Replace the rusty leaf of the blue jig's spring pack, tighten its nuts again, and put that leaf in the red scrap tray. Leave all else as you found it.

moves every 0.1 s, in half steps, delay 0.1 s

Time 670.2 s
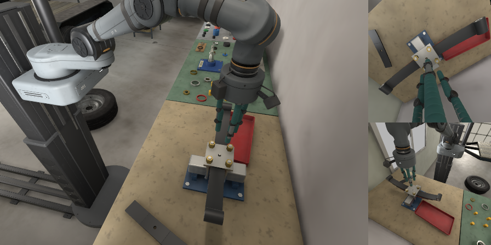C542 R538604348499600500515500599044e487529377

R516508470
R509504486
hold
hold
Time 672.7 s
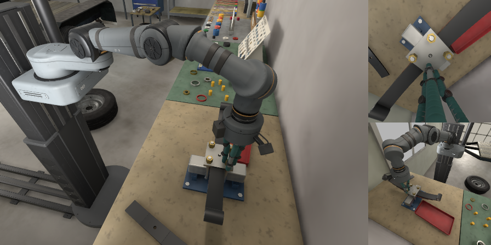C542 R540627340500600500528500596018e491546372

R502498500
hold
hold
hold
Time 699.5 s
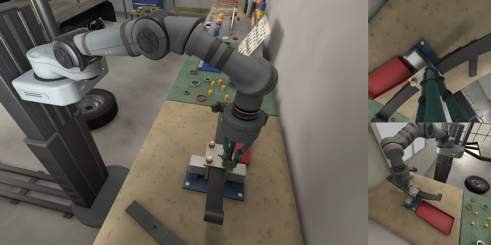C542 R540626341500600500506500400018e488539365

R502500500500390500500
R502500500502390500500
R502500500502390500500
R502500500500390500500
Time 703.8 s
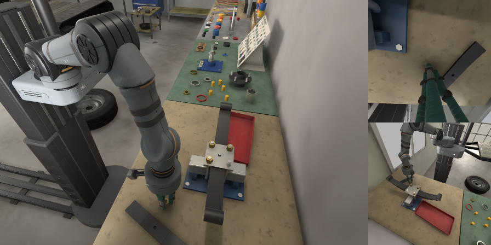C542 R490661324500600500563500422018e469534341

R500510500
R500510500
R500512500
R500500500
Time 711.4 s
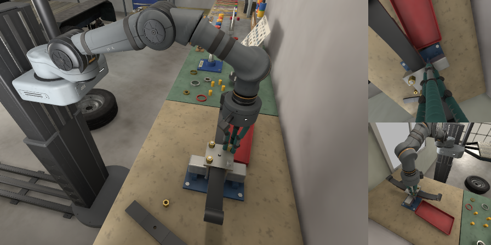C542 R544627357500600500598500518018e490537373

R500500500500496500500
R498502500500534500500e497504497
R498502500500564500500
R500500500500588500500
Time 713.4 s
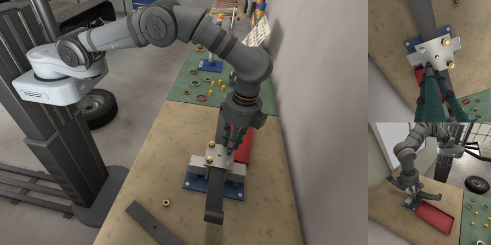C542 R544627356500600501400500492028e491535375

R500500498498610498500
R500500500498608500500
R500500502500608500500
R500500500498610500500
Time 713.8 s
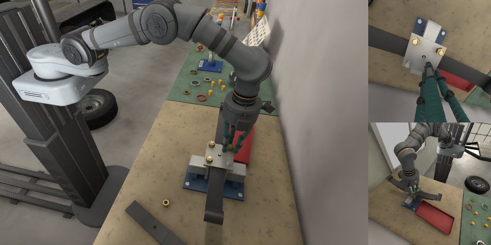C542 R544627356500600500435500576028e492535377

R498500498498608500500
R500500500498594500500
R500500500500578500486
R500500502500548500500e498496498
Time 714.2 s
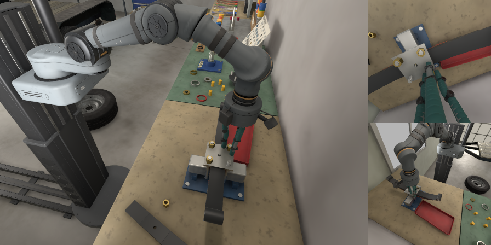C542 R544627357500600500504500600028e492536379

R500500500500520500500
R500500498500506500500
hold
hold
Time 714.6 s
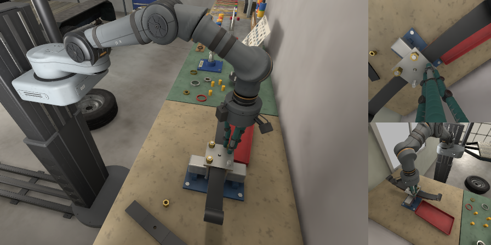C542 R544627357500600500521500598019e492535378

R500500500500464500500
R500500500500428500500
R500500500500406500500
R500500500500396500500
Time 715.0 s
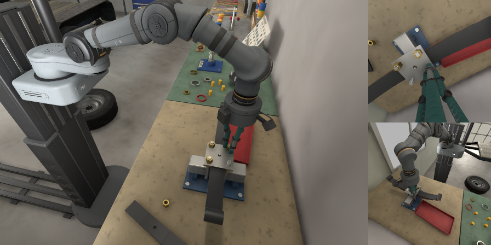C542 R544627357500600500485500599018e492535377

R502500500502392500500
R502500500502390500500
R500500500502390500500
R500500500502390500500
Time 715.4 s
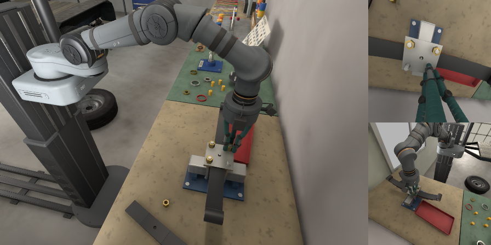C542 R544627357500600500424500564018e491535376

R500500500502390500500
R500500500500390500500
R500500500500390500500
R500500498502388500500
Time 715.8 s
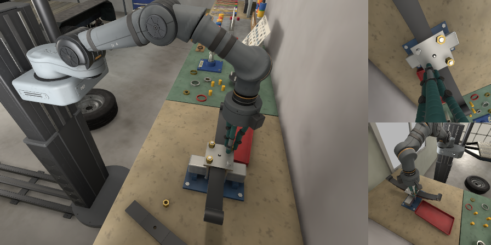C542 R544627357500600500401500487018e491535375

R500500498502390502500
R500500498500392502500
R500500500500390500500
R500500498502390500500
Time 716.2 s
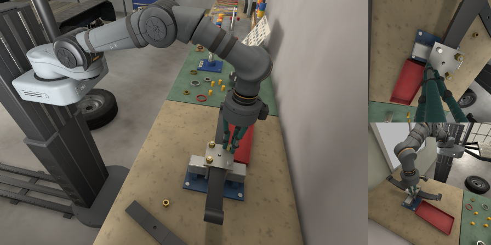C542 R544627357500600500453500412018e490535374

R500500498502390500500
R500500498500390500500
R502500498500390500500
R502500498500390502500
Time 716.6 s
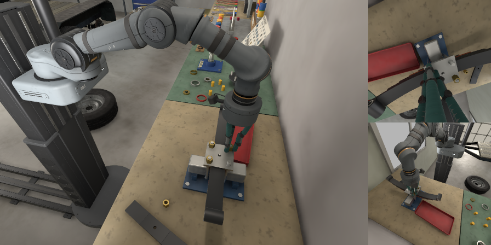C542 R544627357500600500524500403018e490536373

R502500498500390500500
R500500498500390500500
R500500498500390500500
R502500498500392500500
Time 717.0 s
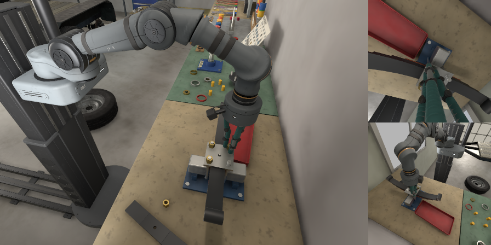C542 R544627357500600500588500453018e490536373

R502500498500402500500
R502500498500418500510
R502500498500454500500
R500500500500494500500
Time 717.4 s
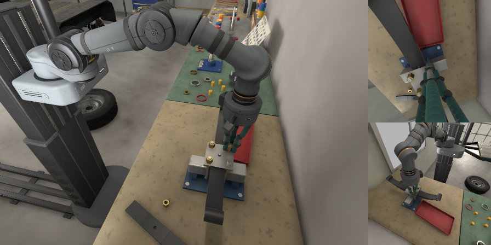C542 R544627357500600500597500524021e489537372

R498500502500534500500
R500500502500564500500e500506498
R500500500500588500500
R500500500500604500500
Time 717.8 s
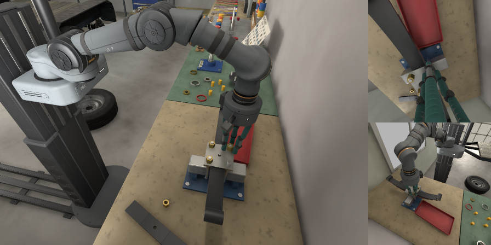C542 R544626357500600500600500504028e489537372

R500500502500608500500
R500500502500610500500
R500500500498610500500
R500500500498610500500
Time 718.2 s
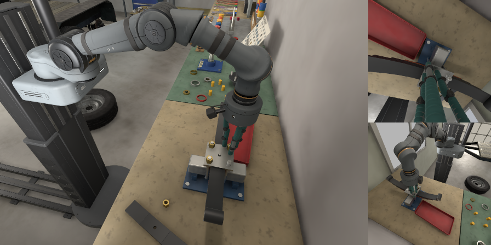C542 R544627357500600500572500431028e490537373

R500500500500610500500
R500500500500610500500
R500500500498608500500
R500500500498610500500
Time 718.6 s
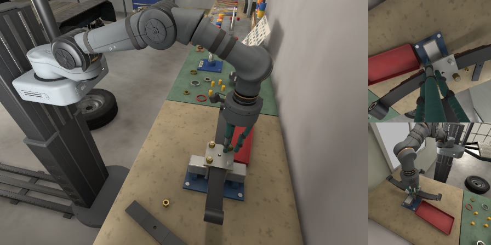C542 R544627357500600500497500400028e490536373

R500500500498610498500
R500500500500610498500
R500498500500610500500e498498498
R500500500500610500500
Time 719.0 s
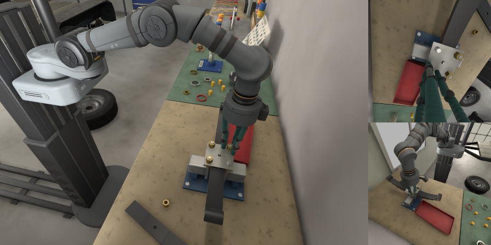C542 R544627357500600500424500435028e491535375

R500502500498610500500
R500500500498610500500
R500500502498608500500
R500500500498608500500
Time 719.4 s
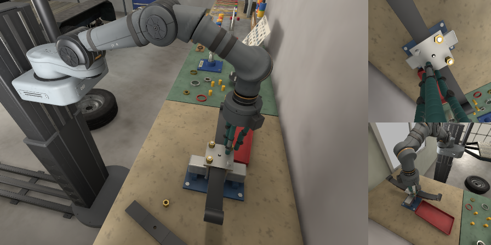C542 R544627357500600500401500513028e491535375

R500500500500610500500
R500500500500610498500
R500500500498610500500
R500500500498608500500
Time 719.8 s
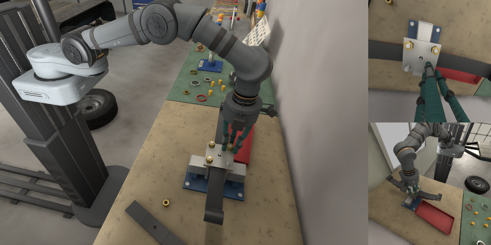C542 R544627356500600501443500582028e491534377

R500500500498596500500
R500500500498576500486
R500500500500546500500
R500500500500522500500
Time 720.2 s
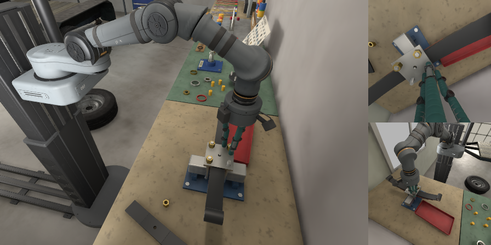C542 R544627356500600500511500599028e492535378

hold
hold
hold
hold
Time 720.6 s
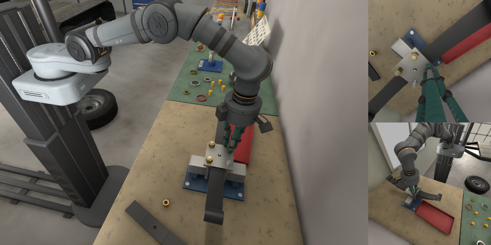C542 R544627357500600500521500598019e492535379

hold
R500500500500464500500
R500500500500428500500
R500500500500406500500
R500500500500396500500
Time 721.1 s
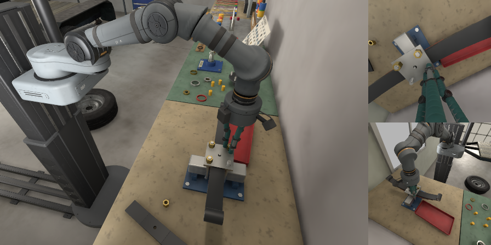C542 R544627357500600500494500600018e492534378

R502500500502390500500
R502500500502390500500
R500500498500390500500
R500500500500390500500
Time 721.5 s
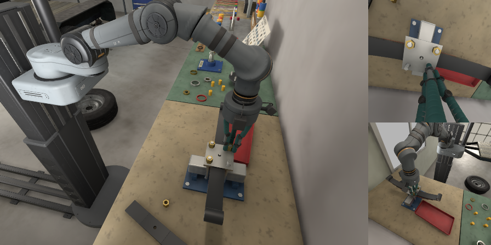C542 R544627357500600500423500564018e491534377

R500500500502390500500
R500500500502390500500
R500500498500390500500
R502500498500390502500
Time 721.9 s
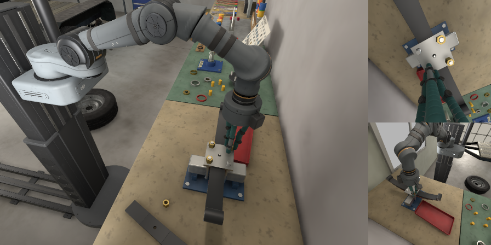C542 R544626357500600500401500486018e491534375

R502500498500390502500
R500500500502390500500
R500500498502392500500
R500500498500390500500
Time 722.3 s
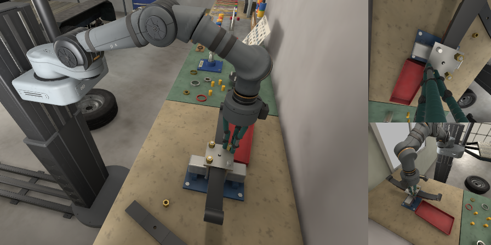C542 R544626357500600500444500417018e490535374

R500500498500390500500
R502500498500390502500
R502500498500392502500e495512495
R500500498502390500500
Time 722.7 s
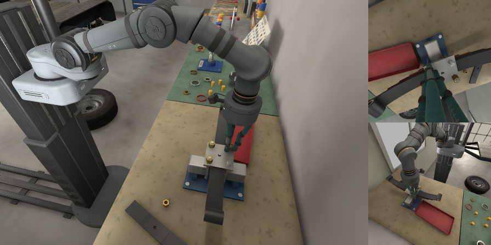C542 R544626357500600500524500403018e490536373

R500500498502390500500
R500500498500390500500
R502500498500390500500
R502500498500392500500
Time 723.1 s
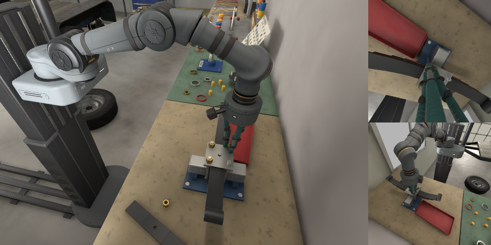C542 R544626357500600500593500462018e489537372

R502500498500402500500
R502500498500418500510
R502500498500454500500
R500500498500494500500
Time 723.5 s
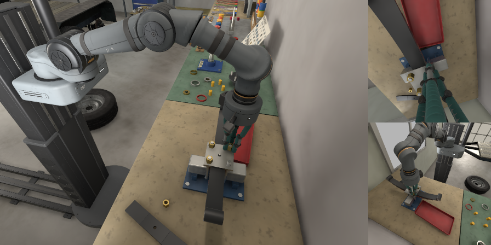C542 R544626357500600500597500524019e489537372

R500500502500534500500
R501498504500564500500
R500500502498588500500
R500500500498602500500
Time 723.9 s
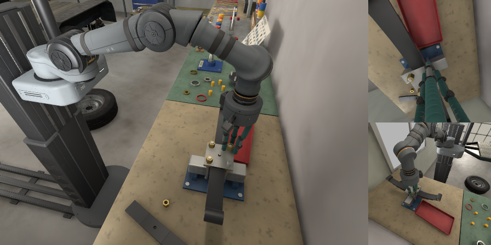C542 R544626357500600500600500496028e490537373

R500500500500610500500
R498500500500610500500e495500497
R498500500498610500500
R500500500498610500500
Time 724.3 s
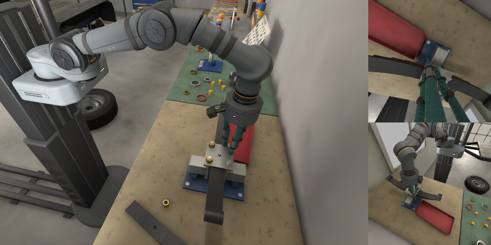C542 R544626357500600500572500431028e490537373

R500500502500610498500
R500500502500610498500
R500500498500610500500
R500500498500610500500
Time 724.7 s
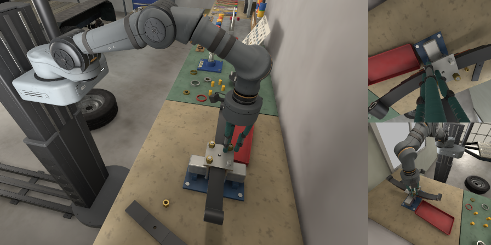C542 R544626357500600500497500400028e490536373

R502500500498610500500
R500500502498610500500
R500500502500610500500
R500500500500608498500
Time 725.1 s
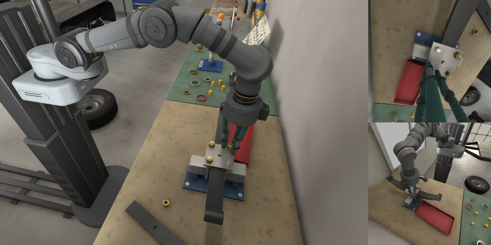C542 R544626357500600500424500435028e491535374

R500500498498610500500
R500500500498610500500
R502500500498610500500
R500500500498610500500
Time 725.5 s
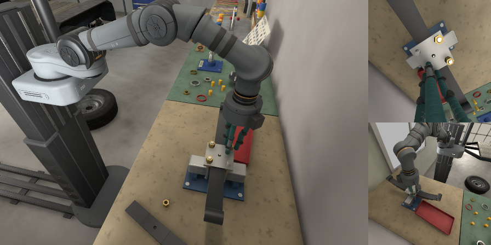C542 R544626356500600500401500513028e491534375

R500500500498610500500
R500500500498610498500
R500500500498610498500e498494500
R500500502500606500500
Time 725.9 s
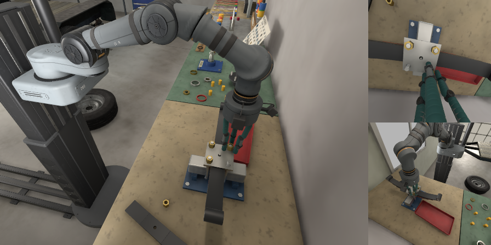C542 R544626356500600500443500582028e492534377

R500500498500594500500
R500500500500578500486
R500500502500550500500
R500500500500522500500
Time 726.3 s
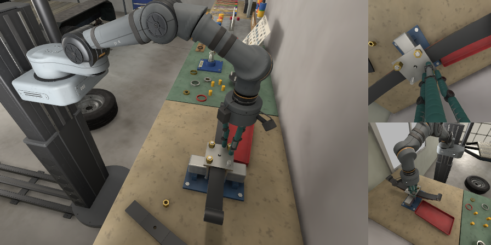C542 R544626357500600500515500599026e492534378

R500500498
hold
hold
hold
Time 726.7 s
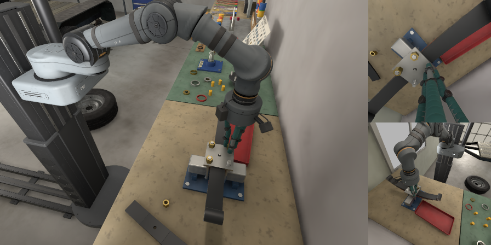C542 R544626357500600500521500598018e492534378

hold
R500500500500464500500
R500500500500428500500
R500500500500408500500
R502500500500396500500
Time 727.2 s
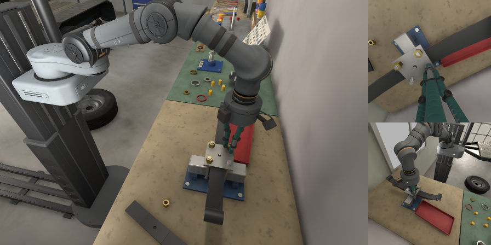C542 R544626357500600500494500600018e491534377

R502500500500390500500
R500500500502390500500
R500500500502390500500
R500500500500390500500
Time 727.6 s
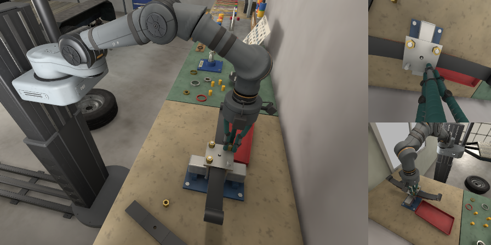C542 R544626357500600500417500556018e491534375

R500500500500390500500
R500500500502390500500
R500500498502390502500
R500500498500390502500
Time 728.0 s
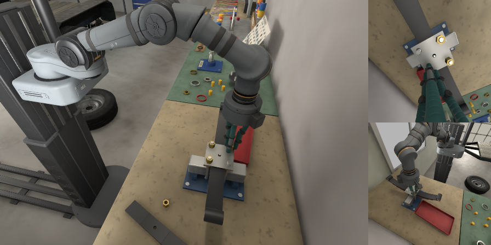C542 R544626357500600500401500486018e490534375

R500500500500390500500
R500500500502390500500
R500500498502390500500
R500500498500390500500
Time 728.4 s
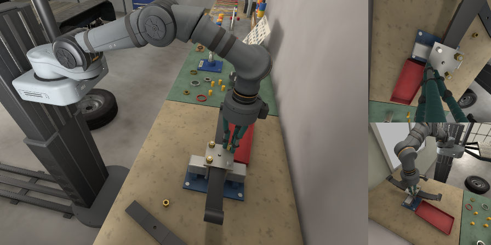C542 R544626357500600500444500417018e490535374

R502500498500390500500
R502500498500390502500
R502500498500390500500
R500500498500390500500
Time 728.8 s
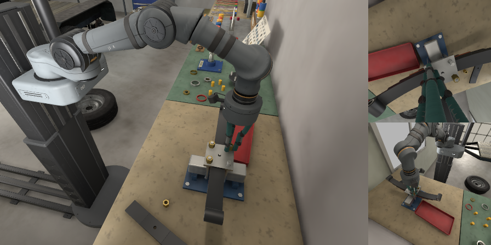C542 R544626357500600500534500406018e490536373

R500500498500390500500
R500500498500392500500
R502500498500390500500
R502500498500392502500
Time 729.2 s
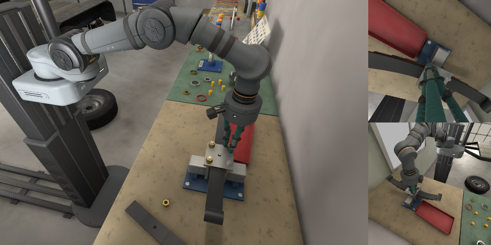C542 R544626357500600500593500462018e489536373

R502500498500402500500
R502500498500418500510
R502500498500454500500
R500500498500494500500
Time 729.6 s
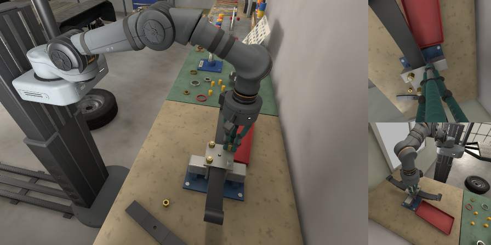C542 R544626357500600500597500524019e489537372

R500500502500534500500
R500500502500564500500e498504498
R500500502500588500500
R500500500498604500500
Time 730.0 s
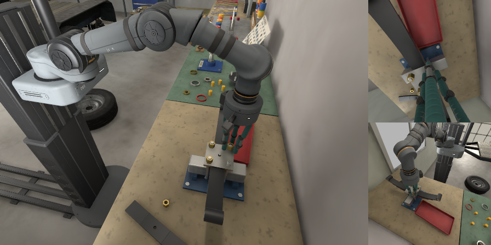C542 R544626356500600500600500496028e489537372

R500500500498610500500
R500500502500610500500
R500500500500610498500
R500500500498610500500
